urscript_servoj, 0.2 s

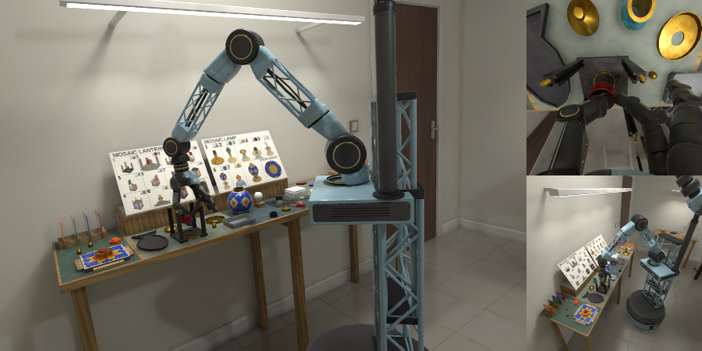R joints -5 34 -9 106 7 44 131, 684 -13 98, -7 0 -100, -74 -67 5, 0, tips 0 -12 175, 30 95 177, 0 9 177, -30 95 177. Torso joints 521. Base. Camera 64 1252 502, 23 -95 -20, -97 -21 -9
servoj([-0.0954, 0.5981, -0.1518, 1.8556, 0.1244, 0.7628, 2.2823])
rq_move(255)
set_thumb([0.000, -0.012, 0.175])
set_index([0.030, 0.095, 0.177])
set_middle([0.000, 0.009, 0.177])
set_ring([-0.030, 0.095, 0.177])
set_torso([0.521])
set_base([0.000, 0.000, 0.0000])

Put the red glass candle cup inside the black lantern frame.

servoj([-0.0902, 0.6117, -0.1474, 1.8569, 0.1316, 0.7483, 2.2754])
set_thumb([0.000, -0.001, 0.171])
set_index([0.030, 0.094, 0.177])
set_middle([0.000, -0.007, 0.170])
set_ring([-0.030, 0.094, 0.177])
set_base([0.000, 0.000, -0.0001])
